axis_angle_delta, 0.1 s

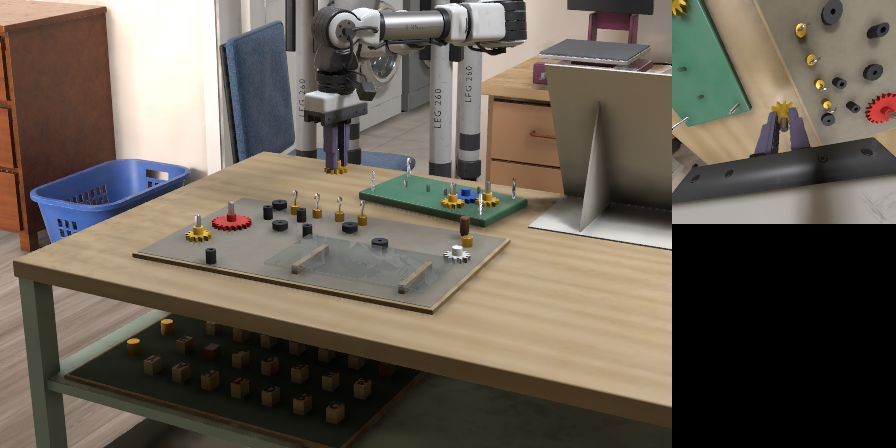R 662 129 91, 1 0 -100, 94 -34 1, 15. Base. Camera 2374 797 604, -88 -34 -32, -36 93 -1

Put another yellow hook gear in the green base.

position: -3.6 6.4 0.0; rotation: -0.01 0.34 0.94 1.1; gripper: 0.0
base: 0.0 0.0 0.0
